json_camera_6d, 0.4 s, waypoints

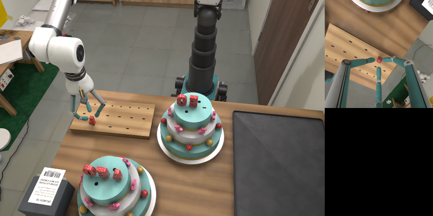R -266 23 897, -2 61 79, -99 -12 7, 28, tips 0 -21 199, 17 10 200, -17 10 199. Base. Camera 1638, -4 -61 -79
{"arm": {"position": [-0.266, 0.023, 0.897], "rotation": [-0.140, 0.783, -0.606, -0.990, -0.123, 0.070], "gripper": 0.028, "thumb": [0.000, -0.021, 0.199], "index": [0.017, 0.010, 0.200], "middle": [-0.017, 0.010, 0.199]}, "base": [0.000, 0.000, 0.000]}

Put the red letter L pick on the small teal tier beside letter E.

{"arm": {"position": [-0.264, 0.037, 0.918], "rotation": [-0.123, 0.769, -0.628, -0.991, -0.123, 0.044], "gripper": 0.027, "thumb": [0.000, -0.020, 0.199], "index": [0.017, 0.010, 0.200], "middle": [-0.017, 0.010, 0.199]}, "base": [0.000, 0.000, 0.000]}
